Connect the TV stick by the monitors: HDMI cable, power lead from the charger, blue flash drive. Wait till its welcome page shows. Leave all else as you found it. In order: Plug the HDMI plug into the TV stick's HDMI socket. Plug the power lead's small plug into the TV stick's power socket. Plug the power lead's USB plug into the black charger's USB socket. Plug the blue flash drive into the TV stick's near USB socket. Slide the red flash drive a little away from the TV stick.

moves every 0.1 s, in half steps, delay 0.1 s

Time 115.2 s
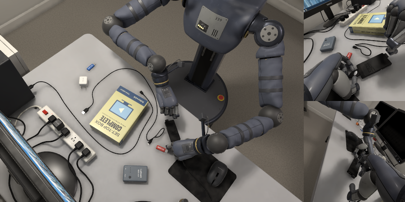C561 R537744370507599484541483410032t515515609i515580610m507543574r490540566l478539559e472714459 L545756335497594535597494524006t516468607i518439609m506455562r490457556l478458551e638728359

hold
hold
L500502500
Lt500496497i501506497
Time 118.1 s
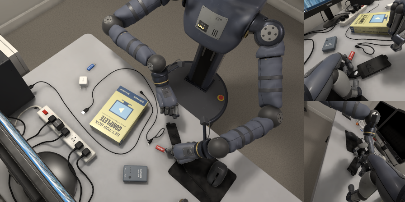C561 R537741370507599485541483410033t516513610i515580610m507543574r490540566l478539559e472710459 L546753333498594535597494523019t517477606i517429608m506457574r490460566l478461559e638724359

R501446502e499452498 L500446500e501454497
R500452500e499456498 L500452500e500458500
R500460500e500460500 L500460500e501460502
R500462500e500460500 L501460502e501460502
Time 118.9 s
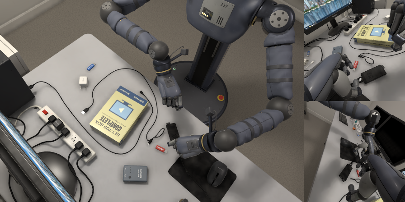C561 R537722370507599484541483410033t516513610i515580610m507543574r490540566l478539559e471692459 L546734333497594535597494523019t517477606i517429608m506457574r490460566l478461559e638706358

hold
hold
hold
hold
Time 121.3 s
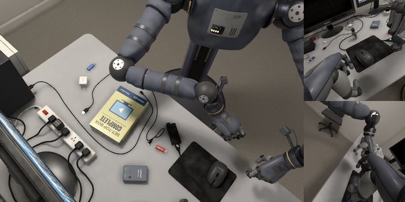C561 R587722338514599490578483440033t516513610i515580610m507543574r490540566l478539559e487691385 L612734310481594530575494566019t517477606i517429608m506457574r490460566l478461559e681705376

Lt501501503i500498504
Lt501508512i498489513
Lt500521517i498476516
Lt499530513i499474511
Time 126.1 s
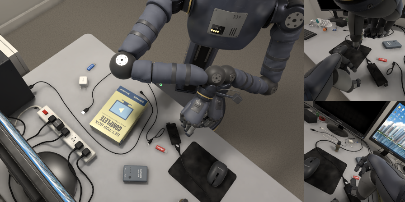C561 R554718338505598480434488426011t517529606i517565608m506543574r490540566l478539560e489678380 L563736356450586488477500597011t515472624i515435626m506457574r490460566l478461559e648738404

R476516499499536498500e511470488
R477516500497536499500e516474488
R475518502496538498500e512476490
R475520502496538498500e512472490
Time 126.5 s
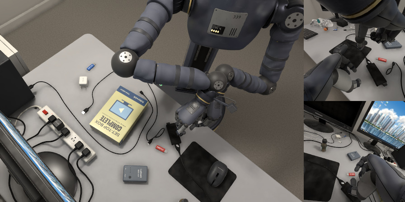C561 R548721338501597477416488447011t517529606i517565608m506543574r490540566l478539560e491671377 L563736356450586487476500597011t515472624i515435626m506457574r490460566l478461559e647738404

R477522500496536498500e517474489
R476522499496536498500e514478491
R474524500498536497500e512476493
R475524502499536498500e518480491
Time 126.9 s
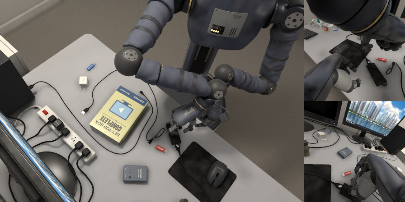C561 R542727338495596474403489476011t517528606i517565608m506543574r490540566l478539560e495664375 L563736356450586488476500597011t515472624i515435626m506457574r490460566l478461559e647738404

R477526500497536499500e518482491
R476528499496536498500e518482491
R474528500496536498500e516480492 Le502502499
R475528502496536498500e519482493
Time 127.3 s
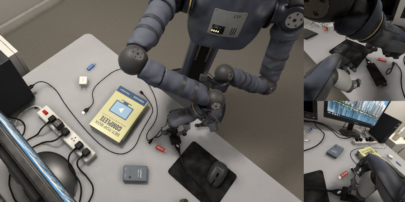C561 R536733338489596474401490504011t517528606i517565608m506543574r490540566l478539560e499660373 L563736356450586488476500597011t515472624i515435626m506457574r490460566l478461559e648738404

R477530500498536497500e519486493
R476530499498536497500e511500495
R476526499496536498500e502514499
R474524500497536499500e502522499
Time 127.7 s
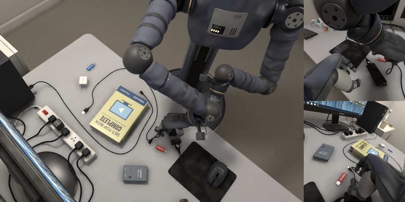C561 R530739338484596475405492532011t517528606i517565608m506543574r490540566l478539560e501660372 L563736356450586488476500597011t515472624i515435626m506457574r490460566l478461559e648737404

R474518500497536499500e500518500
R477512500496536500500e502506499 Le497504499
R479510501497532502500e505496497
R481508500498528501500e505498497
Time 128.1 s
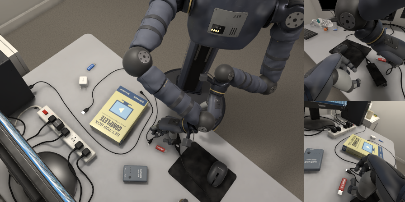C561 R525743338478595477416494554011t517528606i517565608m506543574r490540566l478539560e501662372 L563736356450586488476500597011t515472624i515435626m506457574r490460566l478461559e648738404

R485504498497522499500e498504501
R488504500498516501500
R494502501498508501500
hold
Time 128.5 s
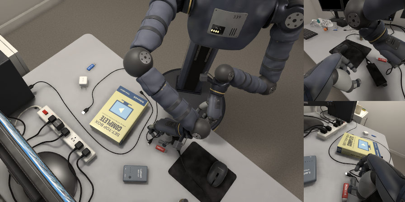C561 R522744338473594480427494568011t517528606i517565608m506543574r490540566l478539560e501663372 L563736356450586488476500597011t515472624i515435626m506457574r490460566l478461559e647738404

R502500499500500500500
hold
R500500500
R496502500i500499500
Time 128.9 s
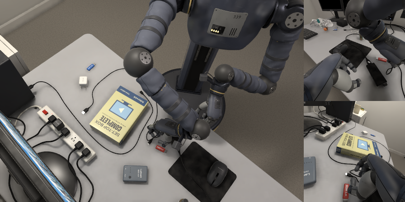C561 R522744338473594480427494569011t517528606i517565608m506543574r490540566l478539560e501663372 L563736356450586488476500597011t515472624i515435626m506457574r490460566l478461559e647738404

R481516496500498500500t500503499i500497499m500500499r500501499l501500499
R466532491500496500500t500501500i500499500m500501500r500501500l501500500
R464540492500494500500t500503499i500497498m500500499r500500499l500500499
R474542493t500500501i500501500m500500501r500500501l500500501
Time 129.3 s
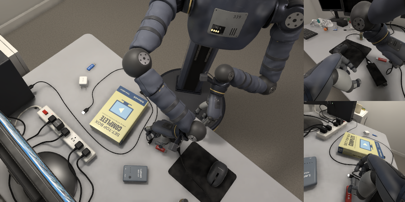C561 R517749336474594480426494567009t517530606i518564608m506544574r490540565l479539559e499666373 L563736356450586488476500597011t515472624i515435626m506457574r490460566l478461559e647738404

R487536499500498500500
R498528501i500501501
R505516504
R507506507
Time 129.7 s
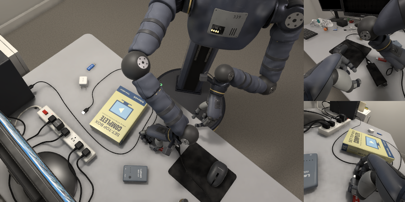C561 R514756336474594479425494566009t518530607i518564608m506543574r490540566l479539560e500669373 L563736356450586488476500597011t515472624i515435626m506457574r490460566l478461559e647738404

R508502509
R508502509
R508500509t499499500
R508500509
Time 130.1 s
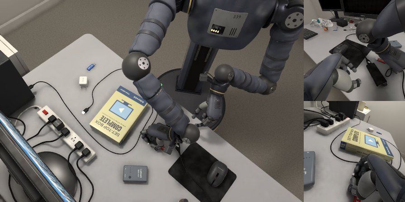C561 R516757338474594479425494566008t518531606i518564608m506543574r490540566l479539560e500669373 L563736356450586488476500597011t515472624i515435626m506457574r490460566l478461559e647738404

R504500507t499498500
hold
hold
hold
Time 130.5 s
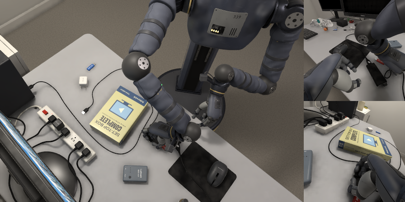C561 R517757339474594479425494566010t517529606i518564608m506543574r490540566l479539560e500669373 L563736356450586488476500597011t515472624i515435626m506457574r490460566l478461559e647738404

hold
R502502503
R503502505t500500501
R501502506t499500501
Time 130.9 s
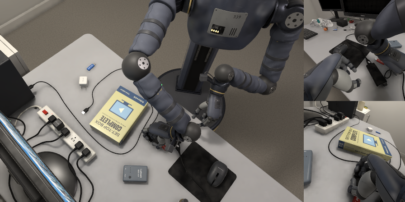C561 R517757339474594479425494566010t518529606i518564608m506543574r490540566l479539560e500669373 L563736356450586488476500597011t515472624i515435626m506457574r490460566l478461559e647738404

hold
hold
hold
R500502500t499505500i500495500
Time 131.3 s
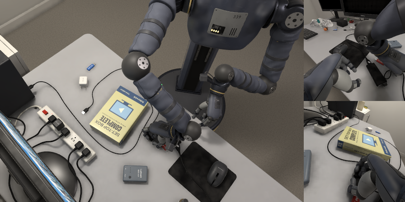C561 R517757340474594479425494566009t518530606i518564608m506543574r490540566l479539560e500669373 L563736356450586488476500597011t515472624i515435626m506457574r490460566l478461559e647738404

R500500500
Rt500504500i501495500
Rt500502500i501495500
Ri500495500
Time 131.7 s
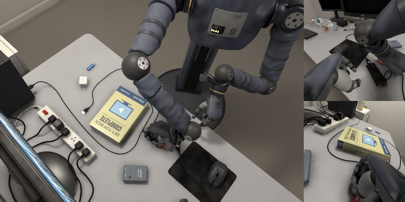C561 R517756340474594479425494566002t517534606i519558608m506543574r490540566l479539560e500669373 L563736356450586488476500597011t515472624i515435626m506457574r490460566l478461559e647738404

Rt500502500i500495500
Rt500499500i500498499
Rt501503498i501496497m500500498r500500498l500500498
R499498498500498500500t501506497i502493496m500500497r500500497
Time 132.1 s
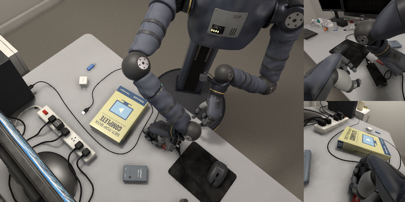C561 R517756340474594479425494566000t517534606i519556608m506543574r490540566l479539560e500669373 L563736356450586488476500597011t515472624i515435626m506457574r490460566l478461559e647738404

R493486488500492500500t501510495i502491495m500500497l501500497
R487472475500482500500m500500497r500500497
R489466474500472500500i501490494m500500497r500500497l501500497
R495464477500466500500t500505498i500493496m500500497
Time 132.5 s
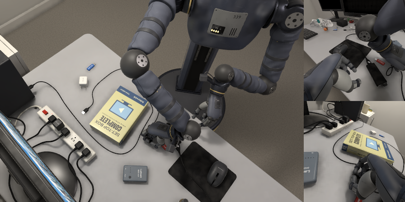C561 R515752336477594476417494556000t518536605i519555608m506543570r491540562l479539556e498665373 L563736356450586488476500597011t515472624i515435626m506457574r490460566l478461559e647738404

R499466479500464500500t500503499i500495497m500500497r499500497l500500498
R503468482500464500500m500500497l500500498
R507472484500462500500m500500497r500501497l500500498
R511476488500462500500m500500497r500501498l500501498
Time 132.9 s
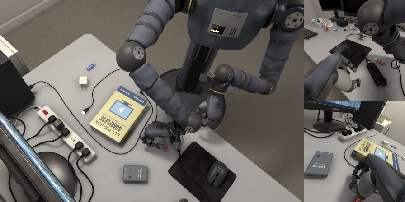C561 R516745331485594471405494530000t518536606i519555608m506544566r490540559l479540554e495657375 L563736356450586488476500597011t515472624i515435626m506457574r490460566l478461559e647738404

R514478491500464500500
R515478493500464500500m500501499r500501499l500501499
R515478493500462500500
R515480493500462500500e480484513
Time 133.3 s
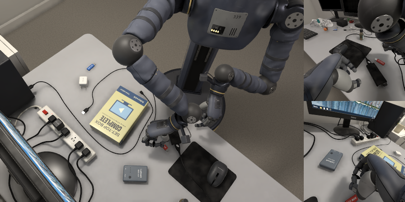C561 R520740329494595468400494502000t518536606i519555608m506544564r490541557l478541552e492652377 L563736356450586488476500597011t515472624i515435626m506457574r490460566l478461559e647738404

R514480491500464500500r499501499l500501499e475492516
R514480491499464498500e473492517
R513480494499464498500
R513482499500462500500
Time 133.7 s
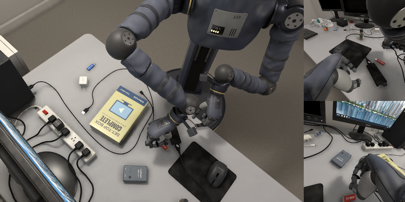C561 R523735327503594467403495475000t518536606i519555608m506544564r490542556l478542551e487649380 L563736356450586488476500597011t515472624i515435626m506457574r490460566l478461559e647738404

R513488506500462500500
R514492510500464500500e465506524
R511496514500464500500e460512527
R510496512500462500500 L497500499
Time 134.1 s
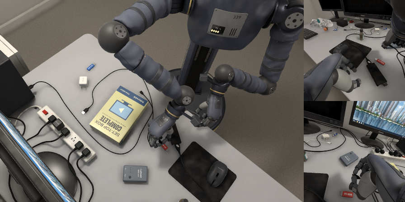C561 R526734330512595470414494448000t518536606i519555608m506544564r490542556l478542551e480649385 L563736356450586488476500597011t515472624i515435626m506457574r490460566l478461559e647738404

R512494511499462498500 L493506500
R512496516499464498500e463504531 L486512500
R511496514500464500500e462518533 L478516499
R511498514500462500500e460522537 L474520500
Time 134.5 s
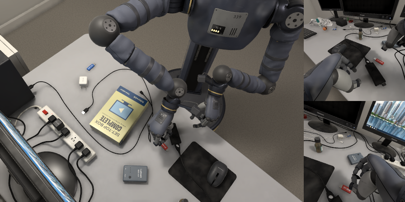C561 R529732333520594474432494427000t518536606i519555608m506544564r490542556l478542551e472649392 L560738356450586488476500597011t515472624i515435626m506457574r490460566l478461559e646738405

R511498514500462500500e461522539 L474524500
R510496512499464498500e462522541 L474522500
R503506517500464500500e463524542 L474522500
R497514518500462500500t500504499i501494497r500501500e463528547 L476522499
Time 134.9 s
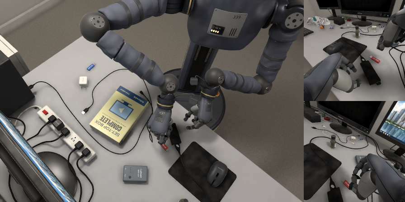C561 R531733336526595481456494411000t518536606i519555608m506544564r490542556l478542551e464654400 L554743356450586488476500597011t515472624i515435626m506457574r490460566l478461559e642739405

R492520521499462498500m500501499e463538554 L478522499
R489524521499464498500e462540557 L483520499
R489524521500464500500t500505498e471534551 L487518499e496502500
R489524521500462500500i501495497r500500499e478522544 L492518498e498500504
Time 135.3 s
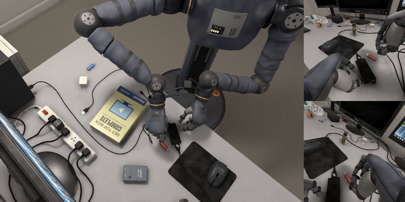C561 R530737340531594488479494402000t517535606i519555609m506545563r490543556l478542551e458660409 L550748356450586488476500597011t515472624i515435626m506457574r490460566l478461559e640739406

R490528522500462500500t501504498e482518539 L496516500e500502507
R490536525500464500500e487520532 L498516501e501502506
R492544524500468500500r500500501e490524525 L500514500e504502502
R493548523500472500500e495526518 L500510500e504500502
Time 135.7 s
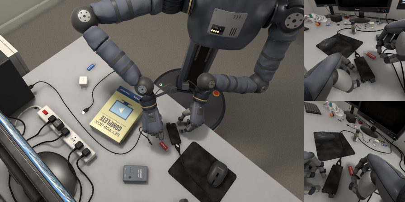C561 R528745346533594498510494401000t518535606i519555609m506545563r490543556l478542551e454666418 L549752356450586488476500597011t515472624i515435626m506457574r490460566l478461559e640739407

R494542520500478500500e498518508 L497508499e499500503
R496534517500484500500e499510503 L497506499e498500501
R498520508500490500500e501508502 L497506499e497500499
hold
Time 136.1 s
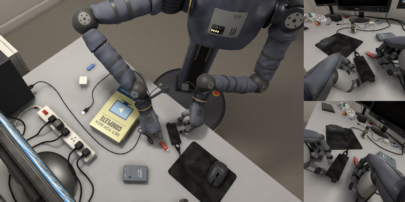C561 R527753350533594502523494403000t518535606i519555609m506545563r490543557l478542551e454670420 L549752356450586487476500597010t516471624i515435626m506457574r490460566l478461559e640739407

Lt499501500
R500500500
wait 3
Li499499499
hold
R506506501 Lt498502501
R517516504
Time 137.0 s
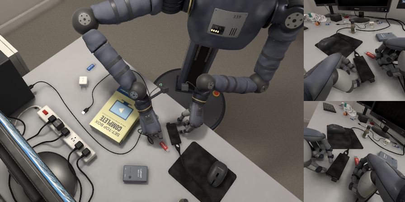C561 R527753350533594502523494403000t518535606i519555609m506545563r490543557l478542551e454670420 L548752356450586488476500597010t516471624i515435625m506457574r490460566l478461559e640739407

R520520502 Li500500501
R512518500m500499501
R504512500500502500500t500504499i501496497m500499502r500500501l501499501
Rt500500499i500501498m500499505r500500503
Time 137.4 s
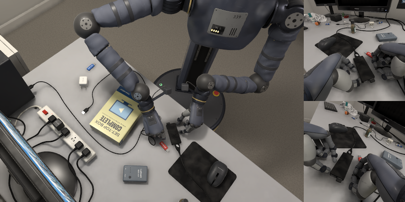C561 R530756350533594502523494403000t518535606i519555609m506545564r490543557l478542551e455674419 L548752355450586488476500597011t515471625i515434626m506457574r490460566l478461559e640739407

Rt499497500i499506499m500501507r500499505l501497505
R500504500t499496501i499507500m500499508r500498507l500499505 L500506500t498503500
Rt499495502i499507501l500499504
Ri500503500m500499504r500499503
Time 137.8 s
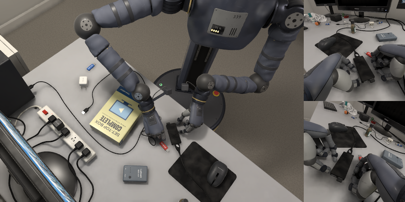C561 R530757351533594502522494403004t518533605i518560608m507544571r490541562l479539556e455674419 L548752356450586488476500597011t515471625i515434626m506457574r490460566l478461559e640739407

Rt500496502r500500502l500500502 Lt498503500
hold
Rr500500501l500500502
hold
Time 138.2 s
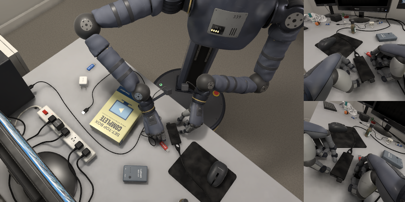C561 R530757350533594502522494403007t518531606i518563608m507543575r490541566l478539558e455674419 L548752355450586487476500597011t515472624i515435626m506457574r490460566l478461559e640739407

Rt500497502 Li500500499
hold
Rt499497502
Rt499497502 Lt497503501
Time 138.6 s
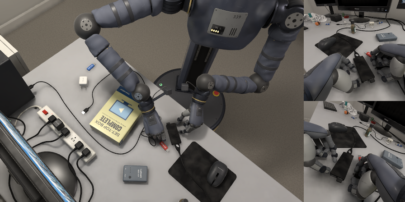C561 R530757350533594502522494403007t518531606i518563608m507543575r490540566l478539559e455674418 L548752355450586487476500597011t515472624i515435625m506457574r490460566l478461559e640739407

Rt499495502i499501500 Li500500501
R497502499
R494502499
R491502496t499496501
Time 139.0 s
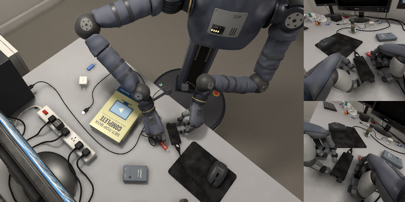C561 R530756350533594502522494403010t518529607i518564608m507543575r490540566l478539559e455674418 L548752355450586487476500597011t515471624i515435626m506457574r490460566l478461559e640739407

R488502496
R488502496
R491502496t499500500
hold
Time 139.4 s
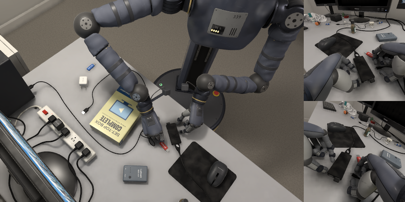C561 R528756350533594502522494403013t518526607i518564608m507543575r490540566l478539559e454673419 L548752355450586487476500597011t515471624i515435626m506457574r490460566l478461559e640739407

Rt499501500
R497502499
Rt499501500
Rt499501500
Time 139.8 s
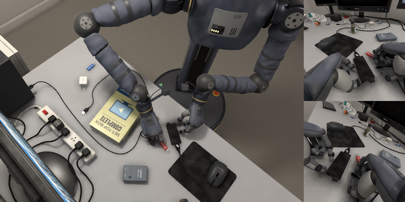C561 R528756349533594502522494403012t518527607i518564608m507543575r490540566l478539559e454673419 L548752355450586487476500597011t515471624i515435626m506457574r490460566l478461559e640739407

Rt499501500
Rt499501500
hold
Rt499501500 Lt497504501
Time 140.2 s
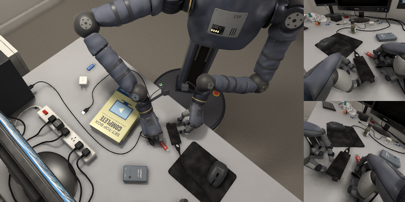C561 R528756349533594502522494403010t517529606i518564608m507543575r490540566l478539559e454673419 L548752355450586487476500597011t515471624i515435626m506457574r490460566l478461559e640739407

R500498500
R503480501
R508456502 Lt497504500
R510440505t501500500
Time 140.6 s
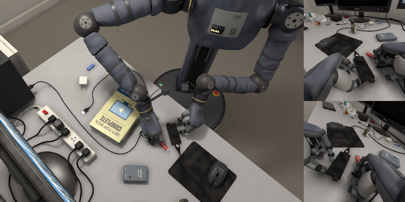C561 R528755350533594502522494403010t517529606i518564608m507543575r490540566l478539559e454672419 L548752355450586487476500597011t515472625i515435626m506457574r490460566l478461559e640739407

R510436505 Lt497504500
R508442505e494460506
R507452503e496468505
R504472502
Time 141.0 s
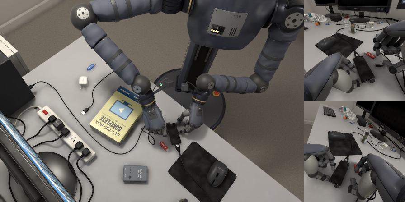C561 R530740351533594501522494403009t517530606i518564608m507543575r490540566l478539559e452663421 L548752355450586487476500597011t515472624i515435626m506457574r490460566l478461559e640739407

R501490502
hold
hold
hold
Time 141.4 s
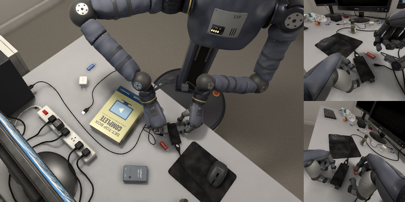C561 R530738351533594502522494403009t517529606i518564608m507543575r490540566l478539559e452662422 L548752355450586487476500597011t515472624i515435626m506457574r490460566l478461559e640739407

hold
hold
hold
hold
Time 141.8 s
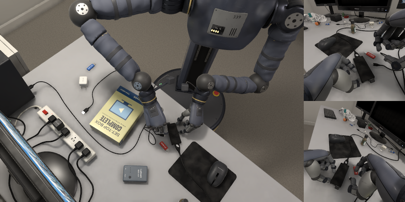C561 R530738351533594502522494403009t517529606i518564608m507543575r490540566l478539559e452662422 L548752355450586487476500597011t515472624i515435626m506457574r490460566l478461559e640739407

hold
R498504501500504500500 L500476500502502499500
R496508500500510500500 L496452498504506500500t496504501
R494510501500514500500 L485460491508518502500t500499500
